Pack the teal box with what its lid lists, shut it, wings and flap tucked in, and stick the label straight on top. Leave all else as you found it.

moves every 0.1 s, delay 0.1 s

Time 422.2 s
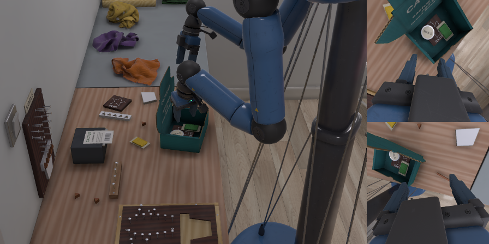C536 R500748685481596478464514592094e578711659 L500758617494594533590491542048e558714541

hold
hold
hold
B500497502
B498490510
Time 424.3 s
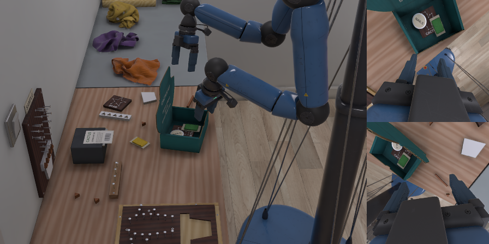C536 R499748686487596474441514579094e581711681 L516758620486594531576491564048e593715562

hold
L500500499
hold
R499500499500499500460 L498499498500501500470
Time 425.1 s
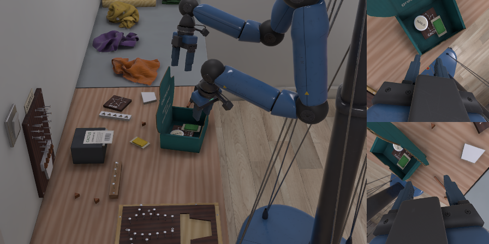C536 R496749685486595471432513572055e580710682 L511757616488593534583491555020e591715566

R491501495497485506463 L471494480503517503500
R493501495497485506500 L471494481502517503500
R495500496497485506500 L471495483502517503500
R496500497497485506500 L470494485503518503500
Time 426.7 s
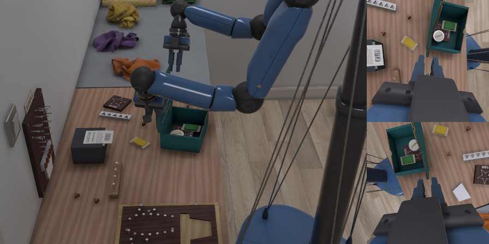C536 R490750681489587452402500522018e573707686 L475750610511586549598500478018e547712574

R499501499 L500502501
R499506497 L500506504
R499511495 L502511506
R499514493 L502513507
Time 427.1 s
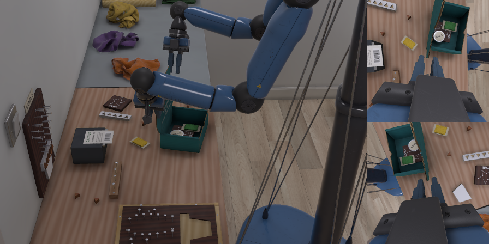C536 R490752679489587452402500522018e573707685 L475752611511586549598500478018e547712575

R499514492 L502513508
R499512492 L502512507
R499509494 L501510506
R500505498 L500505503
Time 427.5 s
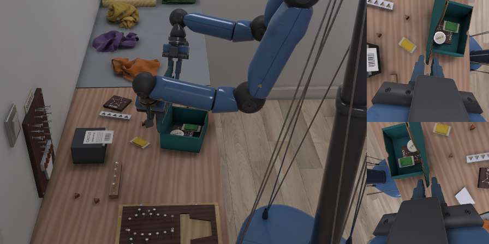C536 R489758676489587452402500522018e573707684 L476758614511586549598500478018e548712576

R500502500
hold
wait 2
R500499500500500500494 L501500500500500500494
hold
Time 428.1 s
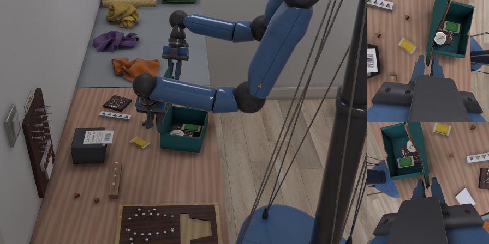C536 R489758676489587452402500522018e573707684 L475758615511586549598500478018e548712576

hold
hold
L500499500500500500496
R501500500500500500496
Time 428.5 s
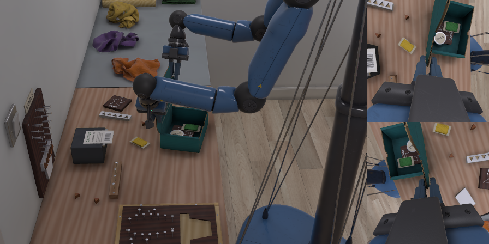C536 R489758676489587452402500522012e573707684 L476758615511586549598500478012e549712576

L500500500500500500497
R500500500500500500497 L500500500
hold
hold
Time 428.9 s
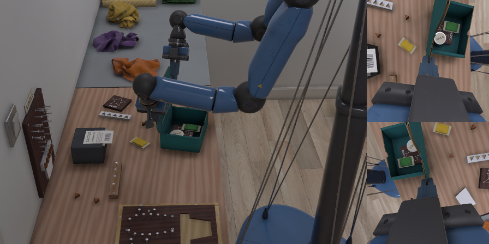C536 R489758676489587452402500522002e573707684 L476758615511586549598500478002e548712576

L500500500500500500497
R500499500500500500497
hold
L500500500500500500504
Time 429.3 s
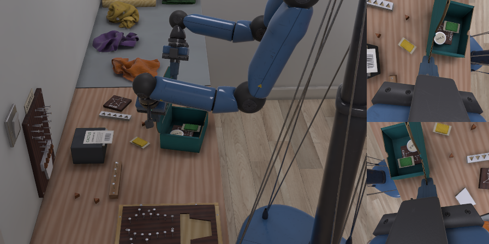C536 R489758676490587452402500522001e573707684 L476758615511586549598500478001e548712576

R500500500500500500504
hold
hold
hold
hold
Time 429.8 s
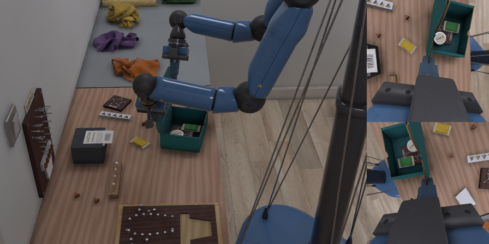C536 R489758676490587451402500522001e573707684 L476758615511586549598500478002e548712576

hold
hold
R502499499500504501500 L502500500500496501500
R504500498500509502500 L505500500500491501500
R508500496500514503500 L508501500501486502500
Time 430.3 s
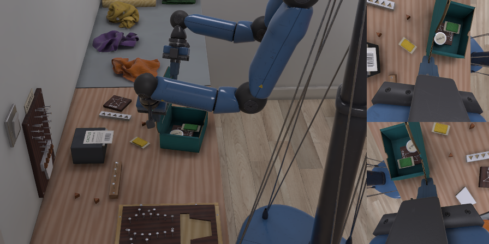C536 R490758676487587452403499526002e574708684 L476758615508586550598501483002e549713575

R510500495499517504500 L511501500501483503500
R510501494499519504500 L512501500502482503500
R509501494499519504500 L511501501502481503500
R508501494499519504500 L510502502502481503500
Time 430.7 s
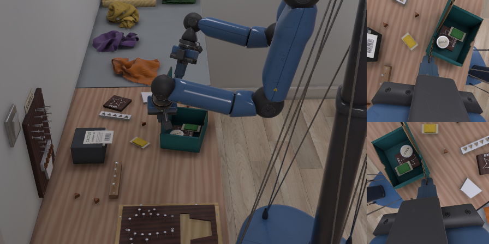C536 R494758675471586458413495550002e586713680 L480758614491585551600505508002e562716574

R508501494499519504500 L510502502503481503500
R508502493498519505500 L510502503503481503500
R508502493498518505500 L510502503503481503500
R508502492498518505500 L511503503504481503500
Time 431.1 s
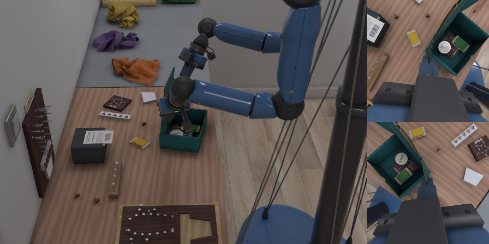C536 R497759673454583468432491572002e600716676 L484759615472583549593510536002e577717572

R508502492498519505500 L510503504504481503500
R507502492497519505500 L510503504504482503500
R506503492497518505500 L509503504504482503500
R505503492497517506500 L509504505505482503500
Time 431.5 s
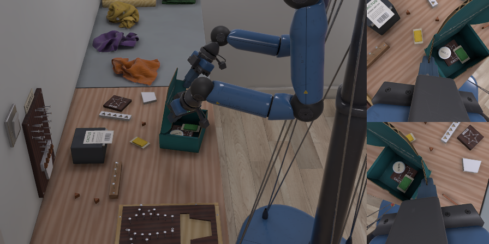C536 R501760669440578482459489591002e616717673 L489760616453577542576511564002e592715567

R505503492497518506500 L508504505505482503500
R505502492496518505500 L508503505505482503500
R505502492496517505500 L508504506505482503500
R504503492496517506500 L507504506506482503500
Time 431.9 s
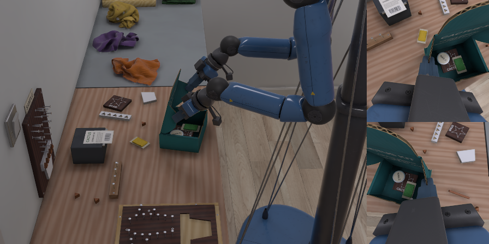C536 R503761666431572497486491599002e623716675 L492761618438572532554509584002e598713560

R503504491495517506500 L507505505506483503500
R503504491495517507500 L507505505506483503500
R504505492496517508500 L507506506507484505500
R506507493496515510500 L508508505508485507500
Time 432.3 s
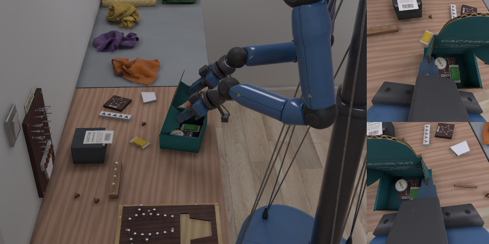C536 R504763662425565512514497599002e625716678 L495763620426564521530503595002e595713553

R507509493497512513500 L509510503508487510500
R508511495499508515500 L509512501507492513500
R508513497502504517500 L509514499505496516500
R508515499504501518500 L508515498504499517500
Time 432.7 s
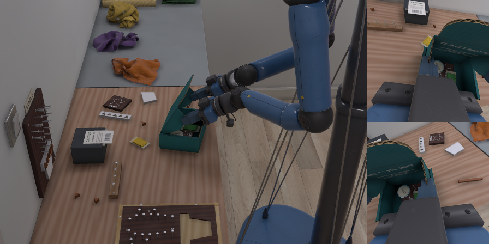C536 R508768660414546522526503597002e626715681 L499767621412545517517498598002e591712549

R508515500505499516500 L507515497503502517500
R506512500504498513500 L504512498501502513500
R503508500503499509500 L503508499501501509500
R501504500 L501504500501500504500
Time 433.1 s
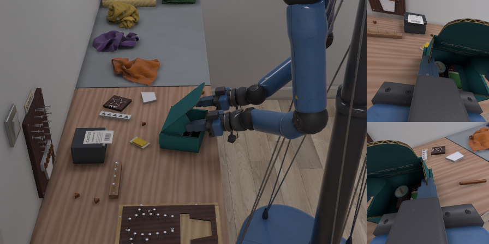C536 R510773660406525522523501597002e624716681 L502773620405525520521499598002e588713550

R500501500500500501500 L500501500
hold
hold
L499500500500500499538
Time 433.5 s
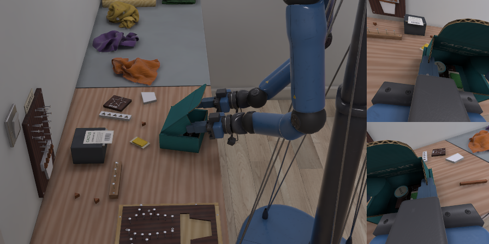C536 R511773660405524522523501597002e624716681 L502773620405524520520498598002e587713550

hold
hold
hold
L500500500500500500500
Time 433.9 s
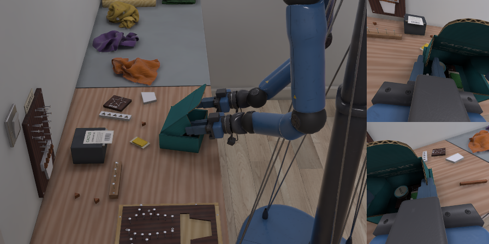C536 R510773660405524522523501597002e624716681 L501773620405524520520498598036e588713550

hold
L502499500
L511497498
L520494496499501500500
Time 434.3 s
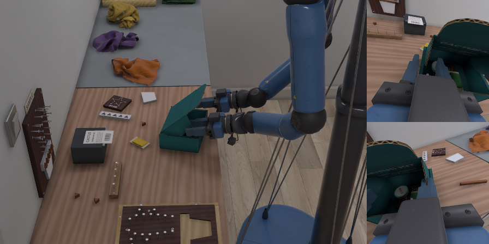C536 R510773660405524522523501597002e624716681 L504773620405524520520498598040e587713548

L521491497494504499500
L518489499490507497500
L515487502487510496500
L513485503486511496500
